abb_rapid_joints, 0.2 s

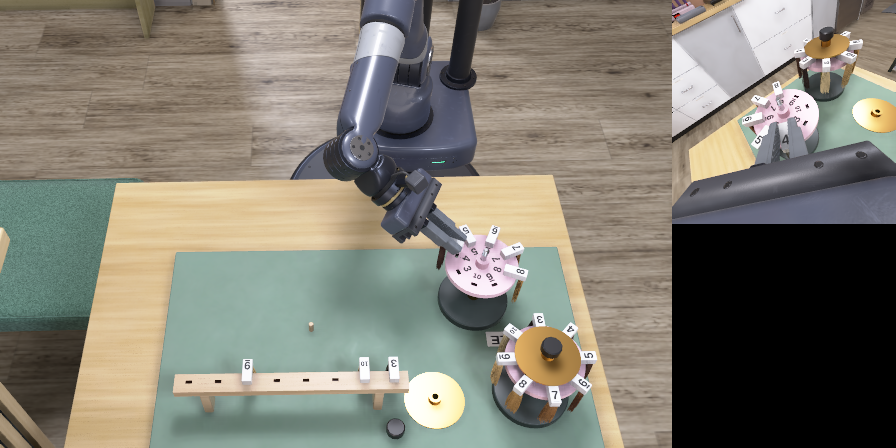R joints 15 32 74 59 73 82, 606 42 163, 36 76 -55, 90 -43 0, 14. Torso joints 268. Base. Camera 1304 -160 1144, -60 1 -80, 1 100 0
MoveAbsJ [15.3,32.1,73.8,59.3,73.2,81.9], vmax, fine, tool0;
g_MoveTo 13.6;
Set_torso [268.1];
Set_base [0.0,0.0,0.0];

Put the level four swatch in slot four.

MoveAbsJ [15.2,32.2,74.3,59.7,72.6,81.2], vmax, fine, tool0;
g_MoveTo 9.0;
Set_base [-0.1,0.1,0.0];
